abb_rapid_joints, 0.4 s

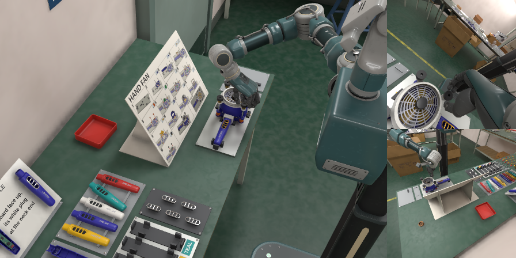R joints 72 62 -94 99 98 -104 -147, 376 -314 862, 0 -1 -100, -100 -9 1, 28, tips 15 25 124, 23 68 125, 6 68 125, -10 40 66, -21 39 60. Torso joints 713. Base. Camera 181 906 1963, 21 -66 -72, -94 -35 5
MoveAbsJ [72.4,62.4,-93.7,98.7,98.2,-104.1,-147.3], vmax, fine, tool0;
g_MoveTo 28.1;
Set_thumb [14.5,25.0,124.2];
Set_index [23.3,68.0,125.2];
Set_middle [6.4,68.2,125.5];
Set_ring [-9.7,40.1,66.1];
Set_little [-21.4,38.7,59.8];
Set_torso [712.7];
Set_base [0.0,0.0,0.0];

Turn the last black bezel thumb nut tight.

MoveAbsJ [74.3,61.0,-97.1,102.1,91.7,-105.9,-156.6], vmax, fine, tool0;
Set_thumb [14.8,25.1,123.9];
Set_middle [6.4,67.7,125.4];
Set_ring [-9.8,40.1,65.9];
Set_little [-21.2,38.6,59.8];
Set_base [0.2,0.2,0.0];
